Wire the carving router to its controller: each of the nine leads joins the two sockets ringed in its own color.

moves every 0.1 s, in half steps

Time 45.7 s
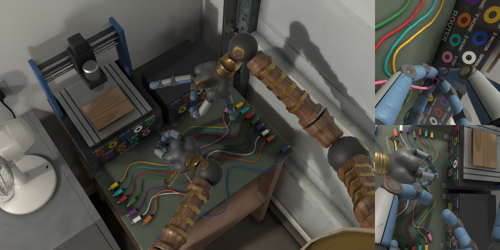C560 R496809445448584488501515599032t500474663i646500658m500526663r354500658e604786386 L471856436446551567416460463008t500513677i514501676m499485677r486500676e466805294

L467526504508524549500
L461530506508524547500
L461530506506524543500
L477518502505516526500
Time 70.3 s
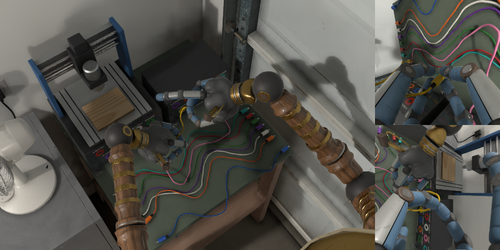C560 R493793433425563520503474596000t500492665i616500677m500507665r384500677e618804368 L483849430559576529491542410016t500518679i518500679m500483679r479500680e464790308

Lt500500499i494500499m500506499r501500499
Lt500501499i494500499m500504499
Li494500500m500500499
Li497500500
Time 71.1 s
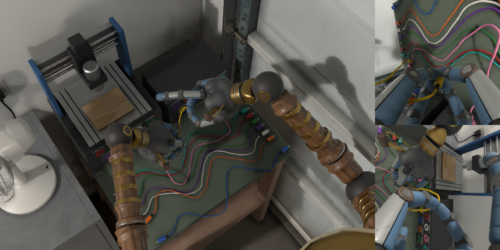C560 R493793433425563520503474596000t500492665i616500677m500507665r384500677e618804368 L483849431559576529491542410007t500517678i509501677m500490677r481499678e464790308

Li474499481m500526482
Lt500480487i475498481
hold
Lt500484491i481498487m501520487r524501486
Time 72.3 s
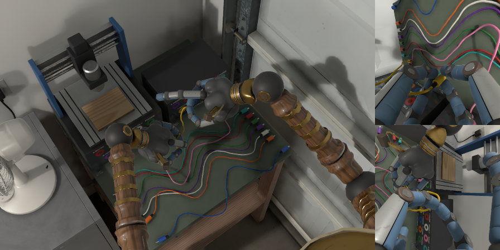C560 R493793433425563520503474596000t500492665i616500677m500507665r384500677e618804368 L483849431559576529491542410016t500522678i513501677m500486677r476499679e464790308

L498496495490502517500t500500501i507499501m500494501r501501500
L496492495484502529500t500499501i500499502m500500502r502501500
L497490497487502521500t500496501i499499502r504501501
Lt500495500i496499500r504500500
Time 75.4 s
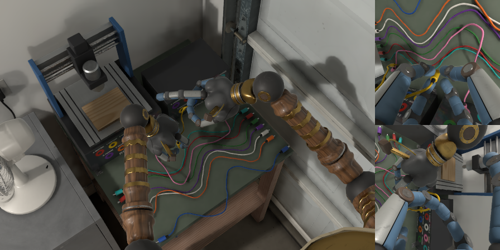C560 R494793434425563520504474596000t500492665i616500677m500507665r384500677e618804368 L482848430539591516480525405019t500519679i519500679m499481679r481500679e467782314

Lt500496500i500500499m501500499r505500500
Lt500496500m501499499r505500500
Lt500496500i500499499m501499500r505500500
Lt500496500r505500500
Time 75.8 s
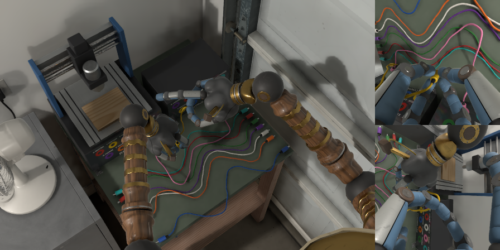C560 R493793433425563520503474596000t500492665i616500677m500507665r384500677e618804368 L481848430538591516481525405015t500514679i520500679m499480679r486500679e466782314

Lt500496500i500499500r505500500
L500498496t500496500r506500500
Lt500495500r506500499
Lt500495500r502500499
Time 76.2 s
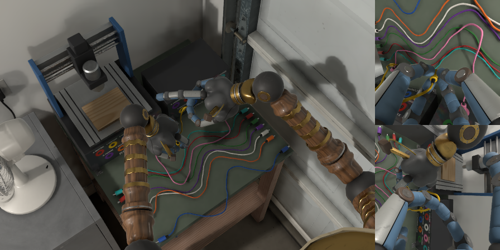C560 R493793433425563520503474596000t500492665i616500677m500507665r384500677e618804368 L481848430538591516480525405012t500511680i520500679m500479680r489499681e467782314

Lt500496497i494500497m500507497r509501495
Lt500488492i482500491m500519490r521502487
Lt500481486i472500482m500529481r532502478
Lt500479485i470500480m501531479r534502475
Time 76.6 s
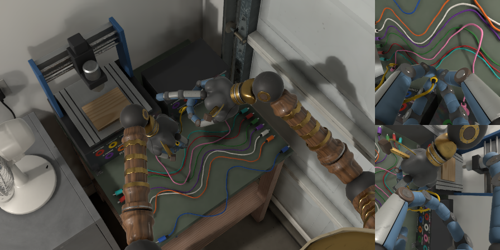C560 R493793433425563520503474596000t500492665i616500677m500507665r384500677e618804368 L481848430538591516480525405007t500509678i517501678m499483678r491498679e466782314

Li472499481m501529480
Lm502529481
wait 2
R504496500t500508493i503500499m500488490r497500499
R509490505503504501500t500498496i514500493m500500495r486500492 L498496496502502504500
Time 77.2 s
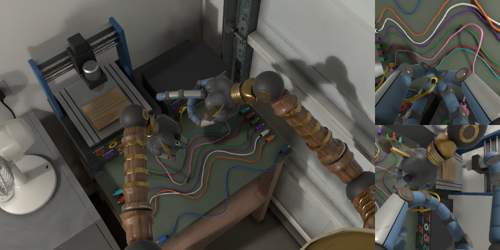C560 R494792434425563520504474596000t500491665i618500676m500507665r382500676e618804368 L481848430538591516480525405006t500509678i517501677m499483678r491498679e466782314

R517476510503508503500t500487498i519500490m500514498r483500490 L487494490505512522500i472497482r533503475
R524464516506510504500t500484499i522500486m500519500r479500487 L475492483509522540500e488510488
R531452521507514506500t500486501i518500487m500517502r481500486 L470492481512528547500
R529448522508514508500 L468494481513530549500
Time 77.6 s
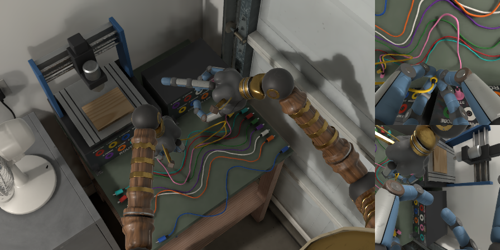C560 R500784439425559530513470594030t500475663i643500660m500524663r358500661e620804368 L475847427513597519458523412006t500509678i517501677m499483678r491498679e464786310

R519466513506508504500t500498500m500503500 L469494483511528550500
R506488504503504501500r495500496 L469494483511528550500
L469496483511528550500
L465498480511528550500i472499481m501529480r533502475
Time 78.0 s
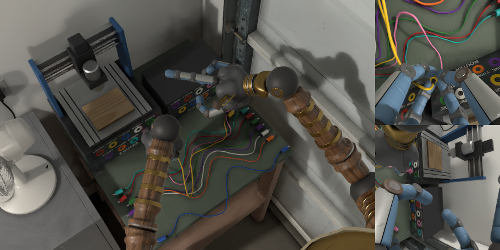C560 R502781441425558533516469593032t500474663i646500658m500526663r356500660e621804368 L467846425482594528434509426006t500509678i517501677m499483678r491498679e461793304

L465498480513528549500
L464502479513528549500
L462504479514528551500
L462504478512528552500
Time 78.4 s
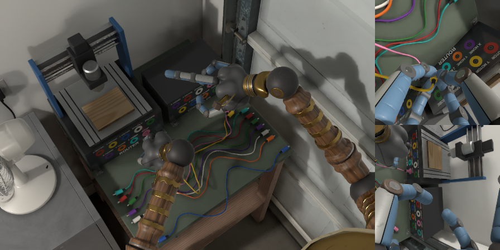C560 R502781440425558533516468593032t500474663i646500658m500526663r355500659e621804367 L458846421456579544419487442006t500509678i517501677m499483678r491498679e456801293

L460506478511528550500
L458506479513528549500e471528443
L458508479513528549500
L457508482513528549500
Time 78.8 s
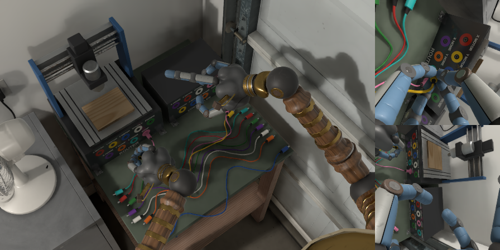C560 R501781440425558533516468593032t500474663i646500658m500526663r355500659e621804368 L448847418442555561418461458006t500509678i517501677m499483678r491498679e450808280

L454508490513528549500
L452510495513528549500
L450514500513528549500
L450514507514528546500
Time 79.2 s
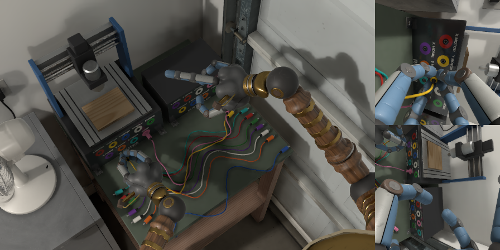C560 R502781440425558533516468593032t500474663i646500658m500526663r355500659e621804368 L438848419442526577430435469006t500509678i517501677m499483678r491498679e444810268

L469508503508518529500
L488502499
hold
hold
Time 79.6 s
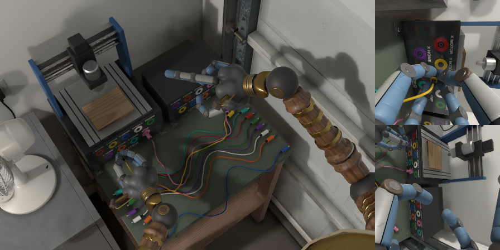C560 R502781441425558533516468593032t500474663i646500658m500526663r355500659e621804368 L435849419444519581434430471006t500509678i517501677m499483678r491498679e442810266

L491496508503500501500e495488518
L482494519
L479494522503500501500
L483496521503502501500
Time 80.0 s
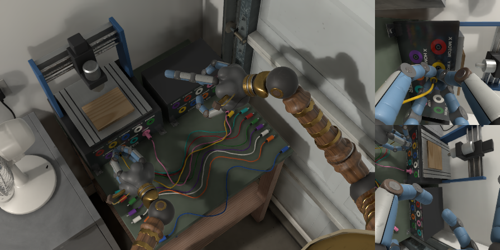C560 R501781441425558533516468593032t500474663i646500658m500526663r355500659e621804368 L432849424444517581435430470006t500509678i517501677m499483678r491498679e441808270

L484496518503502501500
L487496515
L487498510
hold
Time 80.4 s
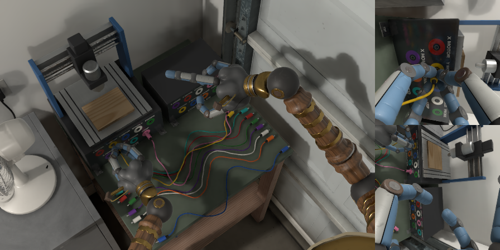C560 R502781440425557533517468593032t500474663i646500658m500526663r355500659e621804368 L431848426445517582435430471006t500508678i517501677m499483677r491498679e441806272

hold
L495498493
L502498484
L505502487
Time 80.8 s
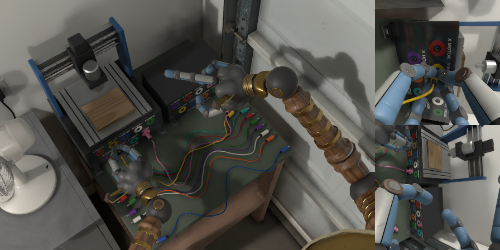C560 R501782441425558533516469593032t500474663i646500658m500526663r355500659e621804368 L431849424445517582435430470006t500509678i517501677m499483677r491498679e441807271

L502504495
L494500507
L489496514
L490496511
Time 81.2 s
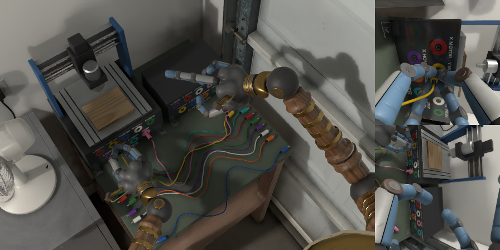C560 R502781440425557533517468593032t500474663i646500658m500526663r355500659e621804368 L431849426445517582435430471006t500508678i517501677m499483677r491498679e441807272

hold
hold
L487498506
L488498503
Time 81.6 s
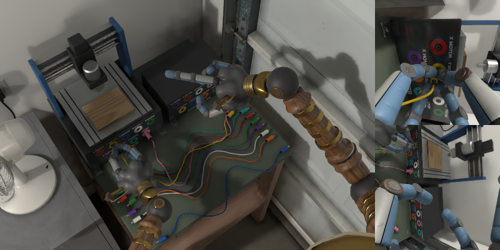C560 R502781440425558533516468593032t500474663i646500658m500526663r355500659e621804368 L431849426445517582435430471006t500508678i517501677m499483677r491498679e441807272

L495498493
L502498486
L503492488
L502484495
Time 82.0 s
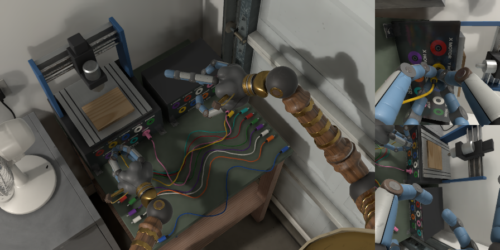C560 R501782441425558533516469593032t500474663i646500658m500526663r355500659e621804368 L431848424445517582435430470006t500509678i517501677m499483677r491498679e441808270

L494486507
L489494514
L489498509
hold
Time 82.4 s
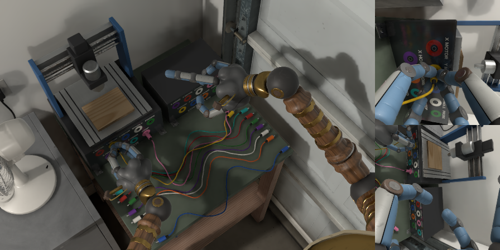C560 R502781440425558533516468593032t500474663i646500658m500526663r355500659e621804368 L430847426445516582435430470006t500509678i517501677m499483677r491498679e441806272

hold
L491500504
L488500507
L487500510
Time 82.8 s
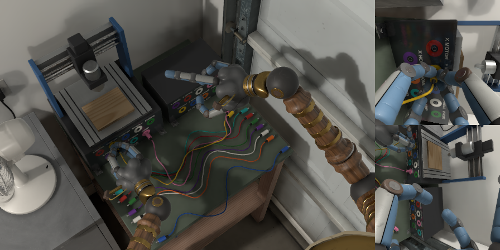C560 R502781440425558533516468593032t500474663i646500658m500526663r355500659e621804368 L430847427445517582435430470006t500508677i517501677m499483677r491498679e441806272

L484500514
L481498517497498497500
L480498520494498496500
L482500519500494500500
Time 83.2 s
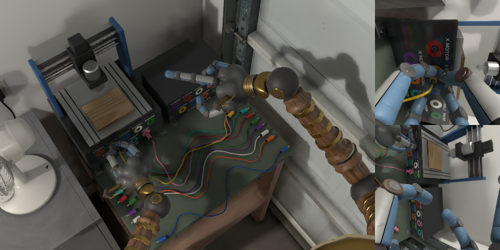C560 R502781440425557533516468593032t500474663i646500658m500526663r355500659e620804368 L430847427444520581434430471006t500508677i517501677m499483677r492497679e441805274

L481502521507490506500
L480504520512496508500
L477506517512508508500
L474502516503514501500e473482499
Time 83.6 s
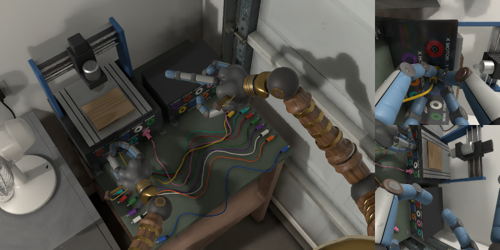C560 R502781440425557533516468593032t500474663i646500658m500526663r355500659e620804368 L430848427444512582437430467005t500509677i517502677m499484677r492498679e443806275

L474496516494514496500e466478497
L478496519494504496500
L481498521497492499500
L483498521500492500500
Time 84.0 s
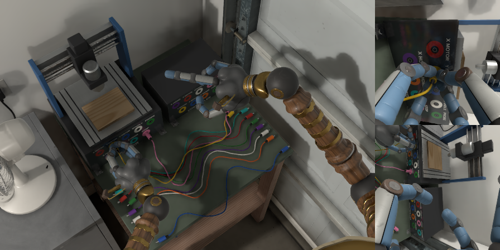C560 R502781440425558533516468593032t500474663i646500658m500526663r355500659e620804368 L429848428445516582435430471005t500508677i518502677m500483677r492497678e440805274

hold
hold
hold
L489496505
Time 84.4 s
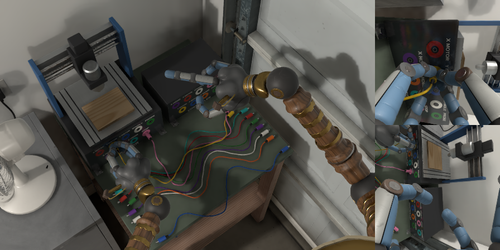C560 R501781440425558533516468593032t500474663i646500658m500526663r355500659e620804368 L429848427445516582435430470006t500508677i518502677m500483677r492497678e441805274

L498494495
L499496494
L500496496
hold
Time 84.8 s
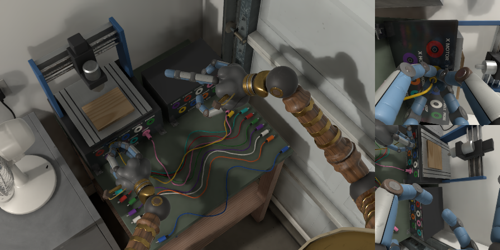C560 R501781441425558533517469593032t500474663i646500658m500526663r355500659e621804368 L430848427445516582435430470006t500508677i518502677m500483677r492497679e440806273

hold
L495496504
L491498508t500485491i478499487m500523487r525502484
L491498508t500495497i492500496m500508496r509501495
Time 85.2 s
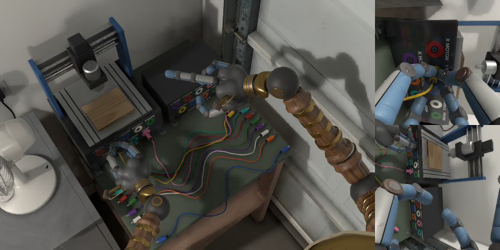C560 R502781440425558533516468593032t500474663i646500658m500526663r355500659e621804368 L430848427445516582435430470006t500509677i518502677m500483677r491497679e441806273

L492498506t500501500i501500500m500499500r499500500
L494498501t500501500i501500500m500499500
L497496497t500502500i501500500m500499500r499500500
L499496494t500502499i502500499m500498499r498501499
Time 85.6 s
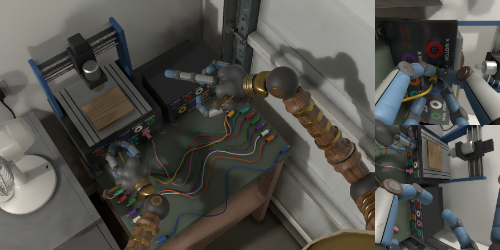C560 R501782441425558533516469593032t500474663i646500658m500526663r355500659e621804368 L429848428445516582435430470011t500511678i520502677m499480678r489497679e441806273

R499502492499500498500t500503500m500497500 L502496490t500506500i505499500m500495500r495501499
R483532481494502487500t500505500m500495500 L516490476500498500500t500508501i507499501m501494501r491502500
R464564472488506477500t500505500m500495500e474484525 L528480459499498498500i504499501m501495501
R454578470485506472500t500505500m500495500 L533472451500496496500t500504501i501499502m501499501r495502501
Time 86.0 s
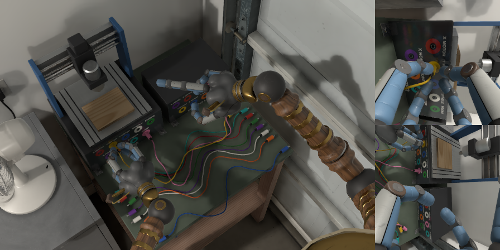C560 R497792437433568530515473595023t500479663i646500658m500521663r355500659e618803370 L433845422444517581435431470025t500519678i526501678m500474678r481499679e440808269

R454582470484506470500t500505500m500495500 L530462450499492494500i498499501m500502500
R456582469484506470500t500502499m500496498r499500499 L530456445498488490500i496499500m500504500r499501500e504514474
R458582470484506470500t500502500m500498499 L529450441497484488500t500505500i500499500m500499500r495500500
R456582469483506470500t500502499i499500500m500496498e441476530 L527454431495478485500t500510500i507500500m500493500r490500500
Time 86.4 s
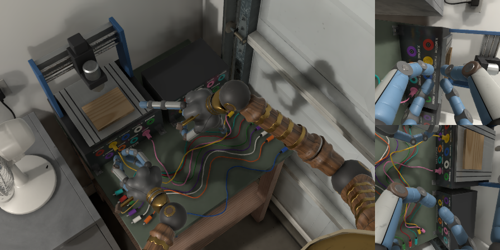C560 R487811431451584523514482597015t500483662i646500658m500517662r356500660e608799375 L440836409438524575432435465027t500523679i524500679m500476679r478500679e441812261

R456580469484508470500t500501501i500500499m500500501r498500498e435474531 L524460421496474482500t500514500i513500500m500487500r485500500
R456580469484506470500i501500499r497500497e428474525 L524466415496474480500t500516500i516500500m500484500r483500500
R456580469485506472500m500501501e423476519 L520468412495472478500i511500500m500489500
R456580469485506472500e419476514 L520470411494470476500
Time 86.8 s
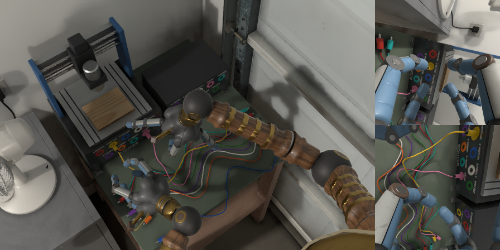C560 R478830425473595514516490598014t500483663i646500657m500517663r356500660e593794380 L444829391430538561430445454060t500540679i539500679m500460678r461500679e448818255

R454578470485506472500e413478510 L521472410495470478500
R454574470486506473500e411476506 L521472410495470478500
R456570469488504477500 L520472411492470477500
R457568471488504477500 L519472409492470477500
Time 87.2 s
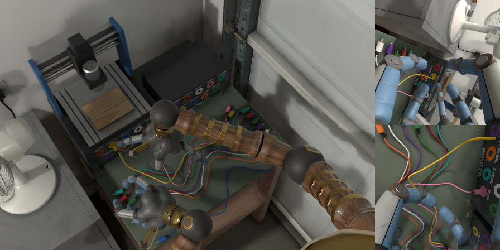C560 R469847418493600503519498598014t500483663i646500657m500517663r356500660e575790382 L448823371427553544432455442062t500541679i540500679m500459678r459500679e456823252

R459562472488504479500 L519474415494472481500e557520501
R474536481495504489500 L512484447495480489500e547516503
L506496478
R504500498500500500500
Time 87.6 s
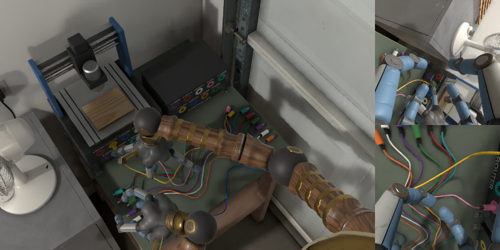C560 R465854415500600500521500598014t500483663i647500656m500517663r356500660e563787380 L451821361427559535435458436062t500541679i540500679m500459678r459500679e465826251

Ri498501502 L502500499500498500500
hold
hold
Ri499501501
